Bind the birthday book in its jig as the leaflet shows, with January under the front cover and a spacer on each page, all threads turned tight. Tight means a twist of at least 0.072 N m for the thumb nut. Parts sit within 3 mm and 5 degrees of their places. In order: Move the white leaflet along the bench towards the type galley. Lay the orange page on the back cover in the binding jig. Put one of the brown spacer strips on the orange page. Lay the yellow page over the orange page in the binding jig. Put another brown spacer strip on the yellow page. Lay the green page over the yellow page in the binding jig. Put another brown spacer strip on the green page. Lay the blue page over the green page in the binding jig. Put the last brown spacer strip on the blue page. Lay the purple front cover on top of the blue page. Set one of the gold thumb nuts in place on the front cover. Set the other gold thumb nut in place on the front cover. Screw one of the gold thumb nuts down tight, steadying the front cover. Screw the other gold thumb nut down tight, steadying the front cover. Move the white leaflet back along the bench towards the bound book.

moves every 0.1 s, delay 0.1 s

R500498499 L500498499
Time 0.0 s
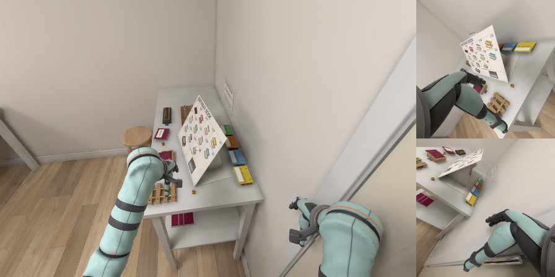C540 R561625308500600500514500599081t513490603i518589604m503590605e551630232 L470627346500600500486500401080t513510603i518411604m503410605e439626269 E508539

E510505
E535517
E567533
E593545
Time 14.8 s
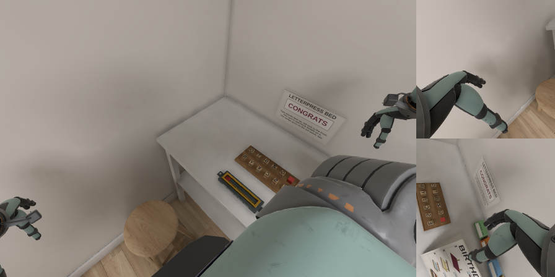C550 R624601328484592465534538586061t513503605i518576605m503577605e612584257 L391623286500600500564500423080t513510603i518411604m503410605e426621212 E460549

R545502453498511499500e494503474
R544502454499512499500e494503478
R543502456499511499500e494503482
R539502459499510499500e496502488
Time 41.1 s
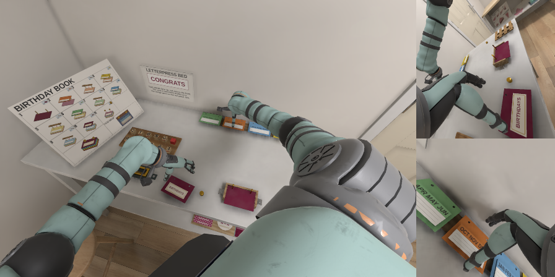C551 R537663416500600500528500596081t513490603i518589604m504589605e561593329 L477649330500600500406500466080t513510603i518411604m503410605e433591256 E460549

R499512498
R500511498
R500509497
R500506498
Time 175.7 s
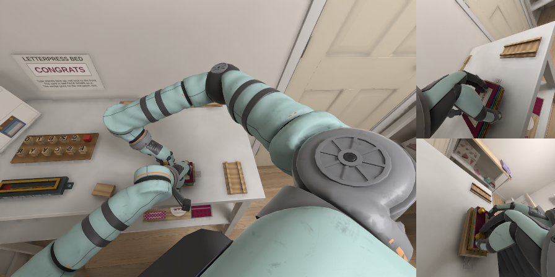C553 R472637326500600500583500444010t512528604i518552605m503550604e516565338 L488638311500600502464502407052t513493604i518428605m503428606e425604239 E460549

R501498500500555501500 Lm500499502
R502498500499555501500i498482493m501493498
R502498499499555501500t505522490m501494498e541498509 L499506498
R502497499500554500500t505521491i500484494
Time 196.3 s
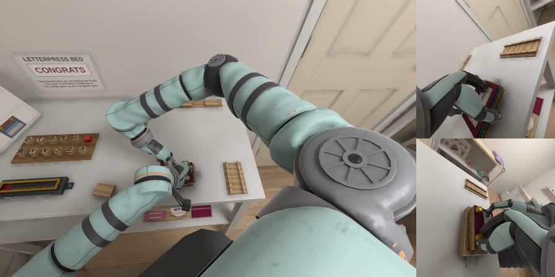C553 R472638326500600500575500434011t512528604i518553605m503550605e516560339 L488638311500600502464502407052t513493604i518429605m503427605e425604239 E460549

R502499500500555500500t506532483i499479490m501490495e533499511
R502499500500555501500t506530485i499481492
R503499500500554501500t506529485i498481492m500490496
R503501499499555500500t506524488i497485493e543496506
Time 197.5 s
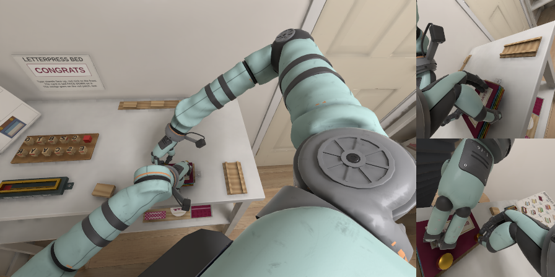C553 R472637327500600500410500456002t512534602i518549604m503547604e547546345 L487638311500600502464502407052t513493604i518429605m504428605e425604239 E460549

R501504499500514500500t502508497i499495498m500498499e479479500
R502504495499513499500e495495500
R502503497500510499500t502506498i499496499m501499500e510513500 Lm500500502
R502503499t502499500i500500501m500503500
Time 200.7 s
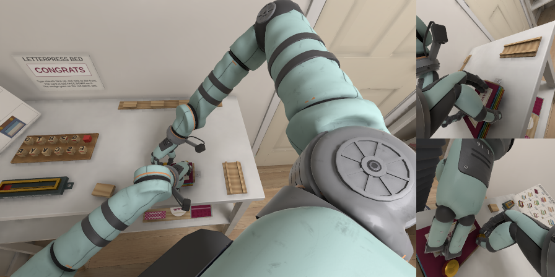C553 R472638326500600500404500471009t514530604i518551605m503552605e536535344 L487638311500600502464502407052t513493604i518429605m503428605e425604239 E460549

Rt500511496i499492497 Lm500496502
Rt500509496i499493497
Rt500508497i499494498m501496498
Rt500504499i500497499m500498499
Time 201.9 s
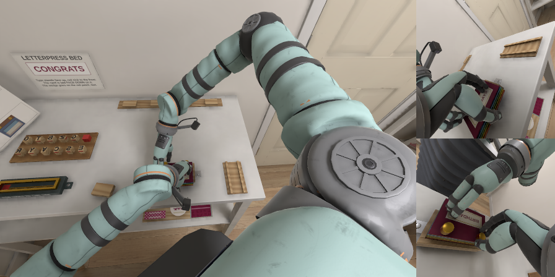C553 R473637326499600500479500402018t514525604i518556605m503556605e526543343 L488638311500600502464502407052t513493604i518429605m504428605e425604239 E460549

R498498499500444499500t499498500
R498498499501444499500m501500500
R499499498501445500500t499500500i499499500m501499500
R499499499501460500500t499505500i499495500m501495500
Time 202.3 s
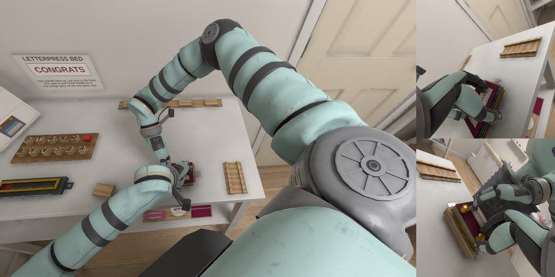C553 R472637326499600500558500419020t513523604i518556605m503556605e507543337 L488638311500600502464502407052t513493604i518429605m504428605e425604239 E460549

R500499500500483499500m500495500
R501499500500510499500i500495500m500495500
R501499500500536500500t501507498i500495498m500499499 Lm499497502
R502499500500551500500t502515494i500490496m500498498
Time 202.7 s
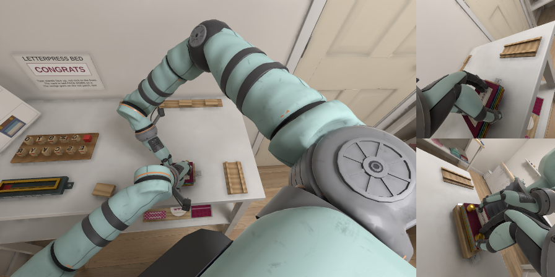C553 R472637326500600500550500413012t512527605i518553606m504551605e509544338 L488638311500600502464502407052t513493604i518429605m504427605e425604239 E460549

R502499500500555500500t503517493i499489495m500497497e541499516
R502499499500555500500m500497498
R502498499500555501500t505520492i499487495m500496498
R502498498499556501500t506523489i499484493m500495498
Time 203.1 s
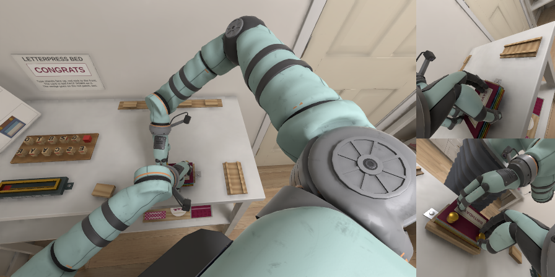C553 R472638326500600501469501405009t510529603i518552605m503550604e527542343 L488638311500600502464502407052t513493604i518429605m503428605e425604239 E460549

R501498498499556501500t507525488i499483493m500494498
R501498498499555500500t508526488i499482492m501492497
R500498497500555500500t507523489i499483493
R500498498500541501500t504512496i500491497m500496498
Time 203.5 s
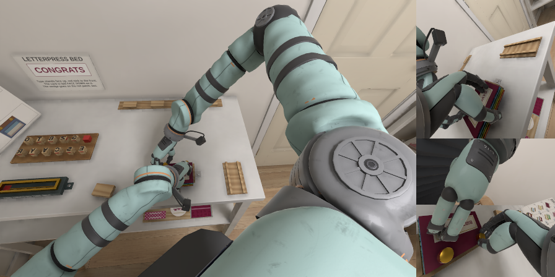C553 R472638326501600500409501459008t509530603i518551605m504550604e536536344 L487638311500600502464502407052t513493604i518429605m503428605e425604239 E460549

Rt501500500i499500500m499500500
R500499499500489500500t500499500i500501500m499501500
R500499499500463500500t500498500i499502500m500502500 Lm500497501
R500499500500449500500t501499500i500502500m500503500
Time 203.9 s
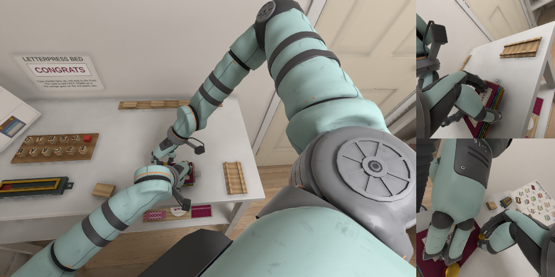C553 R472638326500600500414500449013t509527604i517553605m503552604e537538344 L487638311500600502464502407052t513493604i518429605m503428605e425604239 E460549

R500499501500446500500i500502500e482516500
R500499500500446500500
R498498499500445499500m500500499 Lm500496502
R498498499501445499500t500499500 Li500499501
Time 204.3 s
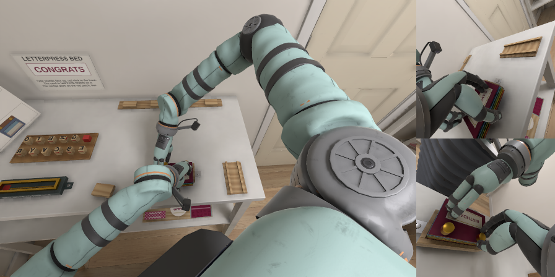C553 R472637326499600500469500405015t510527604i517555605m503554604e531542344 L487638311500600502464502407052t513493604i518428605m503428604e425604239 E460549

R499498499500445500500t500498500i500499500m501500500 Lm500496503
R499499499500445499500m500500501 L499506498
R499499499501445499500t503498501i500501501m501503502
R499498499501460499500t503503501i500496500m500497501 Lm500497502
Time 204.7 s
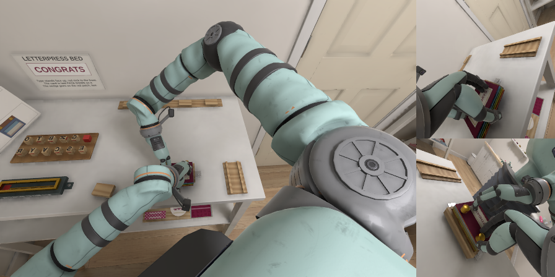C553 R472637326499600499550500413016t510525604i517554605m503554604e512545339 L488638311500600502464502407053t513493604i518428606m503427605e425604239 E460549

hold
R502500500501511500500i500495500m500495500 L500506499m500498502
R502500500500537500500t501503499i500497499m500500499e524503512
R502499500500551500500t502512496i500491497m500499499
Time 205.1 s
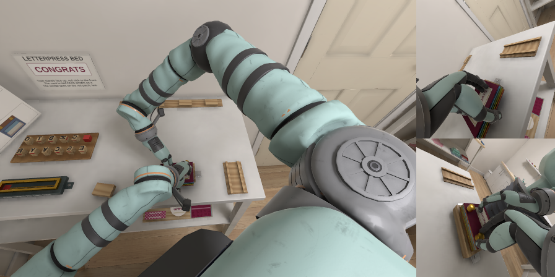C553 R472637326500600500549500413012t512527605i518552606m503551605e510544338 L488638311500600502464502407053t513493604i518428606m504427605e425604239 E460549

R502499500500555500500t503520492i499488495m500497498 Lm500499502
R502499500499555501500t503518493
R501498499499555501500t504519492i499487495m501496498
R501498498500555500500t506519492m501495498
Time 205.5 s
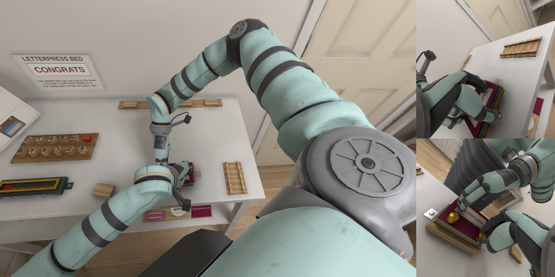C553 R472638326500600500469500405009t510530603i518552605m503551604e529544344 L487638311500600502464502407053t513493604i518428606m503428605e425604239 E460549

R501498498500556500500e531488503
R500498498500555501500t507512496i499492497m500496498
R498499498500555501500t507511496i499494497
R498500500500541501500t505512496i499495498m500492497
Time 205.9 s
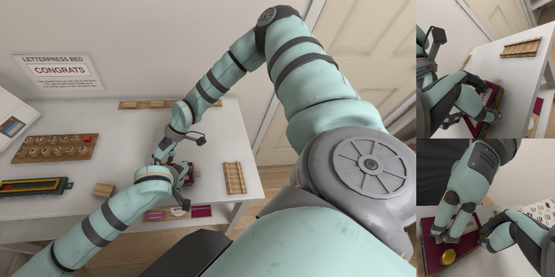C553 R472637325500600500413501450006t513532603i518547604m504554605e537539345 L487638311500600502464502407053t513493604i518428606m503428605e424604239 E460549

R499501502500518500500t501508497i499499500m500492497
R499501503t499506498i499498500m500495499 L499506500
Rt499507498i499497500 Lm501500501
Rt500509497i500497499m500494498
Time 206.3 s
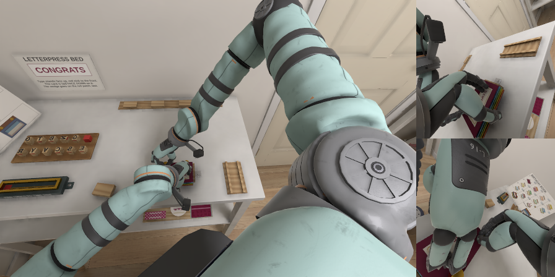C553 R472637326500600499403500475002t515534602i517545603m503553605e535534344 L487638312500600502464502407053t513493604i518428606m503427605e425604239 E460549

R500499501500500500500t500510496i500496498
Rt500512495i500495498m501492497
Rt500512495i499494498 Li500501499
R500500500t500513494i499493497
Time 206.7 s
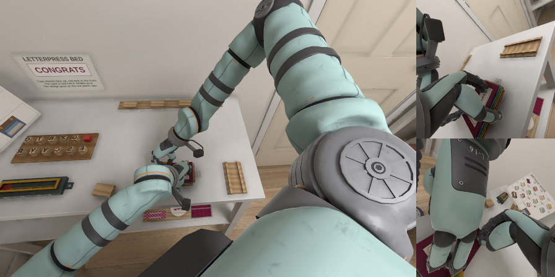C553 R473637325500600499403500476001t515535602i517544603m504553605e536533344 L487638312500600502464502407053t513493604i518428605m504427605e425604239 E460549

R500499500500500500500t500514494i499492497m500491497 Lm501500501
Rt501516493 L500505498m500500502
hold
Rt501517492i500491496m501491497
Rt501515493i500492496m501491497
R500500501501499500500t500507498i500496499m500496499
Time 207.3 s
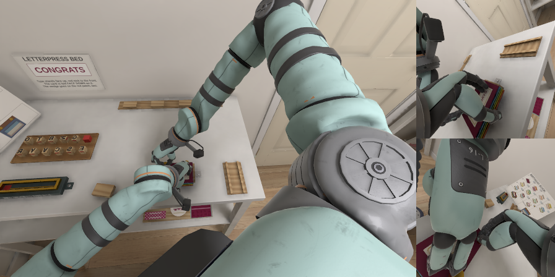C553 R473637325500600499403500476000t515535603i518543603m504553605e536533344 L487638311500600502464502407052t513493604i518429605m503427605e425604239 E460549

R500502502501497500500t499500500i500501500m499500500
R499502502501481500500t500499500i500502500m499501500
R500502502501460500500t499498500i500503500m500502500 L499506499m501501502
R500502503500448500500t499497500i500503501m500503500
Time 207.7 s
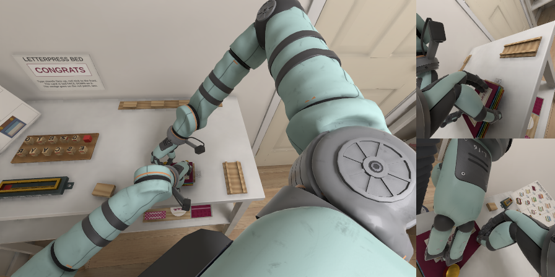C553 R472637326500600500414500449003t516534603i518545603m503554606e538538345 L487638312500600502464502407053t513493604i518429605m503427605e425604239 E460549

R500501503500444500500t498495500i500504500m500504499
R499501502500444500500t496489502i499508501m500503500
R498500501500444500500t495486502i499509501m501500500 Lm501500501
R497500500500444500500t494487502i499510501
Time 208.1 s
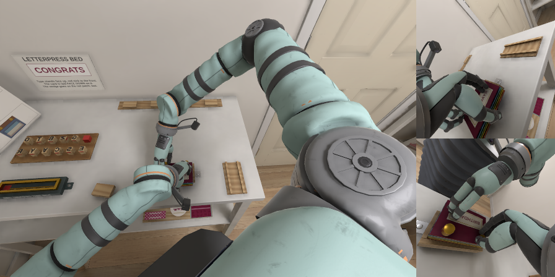C553 R473637326500600500481500402017t515526604i517553604m503557605e528545344 L487638311500600502464502407052t513493604i518429605m504428605e425604239 E460549

R498499499500444500500i500504501
R499498499501444500500t499499501i501500501e451497483 L500505497
R499498499501445500500t501504500i501500500m500499500 Lm500500502
R498498499501462499500t501508500i500495500m500495500
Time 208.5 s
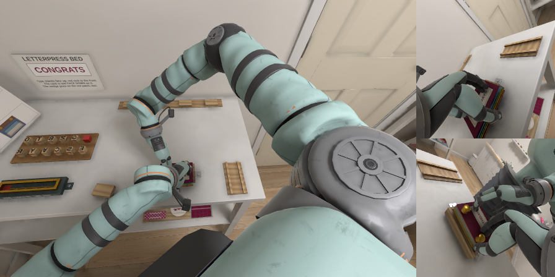C553 R472638326499600500560500420024t512520605i518557606m504556605e509545337 L487638311500600502464502407052t513493604i518429605m504428605e425604239 E460549

Rt501507500i500494500 L500506498m500500502
R501499499500513500500t501506500m500495500
R502499500500538500500t501502499i500498499m500499499
R502499501500551500500t501510497i500494498m500497499
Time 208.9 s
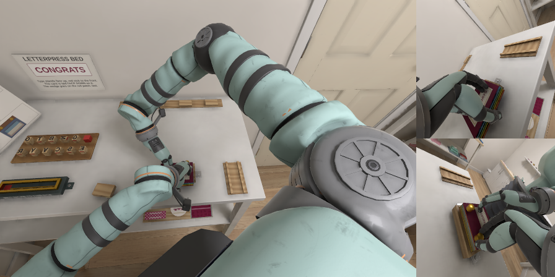C553 R472638326500600501547501412013t512526605i518552606m504551605e512545339 L488638311500600502464502407052t513493604i518429605m504427605e425604239 E460549

R503499500499555500500t502517494i499490496m500495498
R502499499499555500500t503520493i499488496m500494498e545498512
R502499498500555500500t505521492i499488495m500493497 Lm500500502
R501498498500555501500i499489496
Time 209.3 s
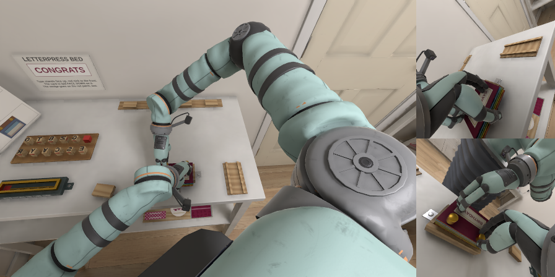C553 R472638326501600501467501406009t509528604i518550605m504550605e530545344 L487639311500600502464502407052t513493604i518429605m504428605e425604238 E460549

R501499498499555501500t507518494i500491497
R500499498499555501500t508517494i500493497
R498498499500554501500t505513496i500497499m500492497
R499498501500539500500t497503499i499500500m500496499
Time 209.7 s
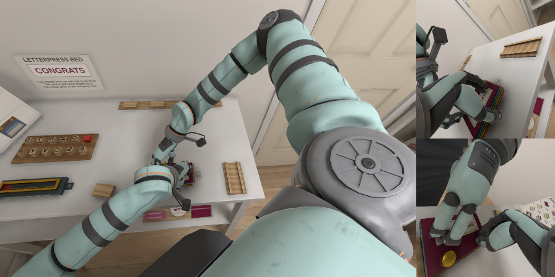C553 R472638325500600500412500452002t517534603i518545603m503552606e538540345 L487639312500600502464502407052t513493604i518429605m503428605e424604239 E460549

R500499502500515500500t493493502i500503501m500499500
R500500502500486500500t493492502i500503501m500500499
R500500503501461500500t494492501i500504501m500501499
R501501504501448500500t495493500i500504500m500503499e503528503 Lm500501501
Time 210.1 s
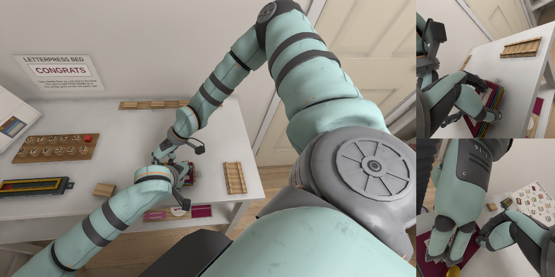C553 R472637326500600500414500449009t514529604i518548604m503553605e539539345 L487639312500600502464502407052t513493604i518429605m503428605e425604239 E460549

R500500503500444500500t495495500i500504500m500504500e485524501
R498499501500443500500t498496500i500503500
R498499500500444500500t499498500
R499498499500444500500
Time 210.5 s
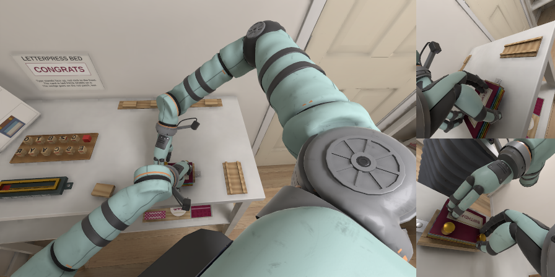C553 R473637326500600500480500402018t510524604i518553604m503557605e529546344 L488638311500600502464502407052t513493604i518429605m503429605e425604238 E460549

R499498499500444500500t501499500 Lm500499502
R499498499501444499500i500501500
R498498499501445499500t503500501i500502501m500499500
R498498499500461499500t502504501i500498501m500495500 L499505498m501499502
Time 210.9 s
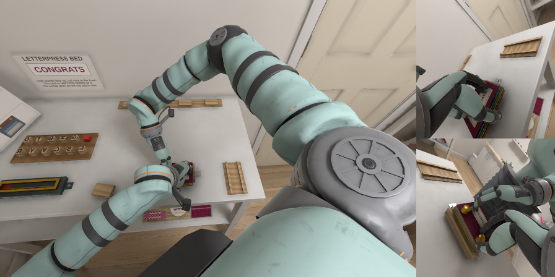C553 R472637326499600500559500419020t511523604i518554604m503557605e510546338 L488638311500600502464502407052t513493604i518429605m503428605e425604239 E460549

Ri500498501
R501499499500513500500t501505500i500496500m500495500e504500502 Lm501499502
R502499500500539500500t501506498i500496499m501498499 L500506498
R502499500500551500500t502516495i500491497m501496498
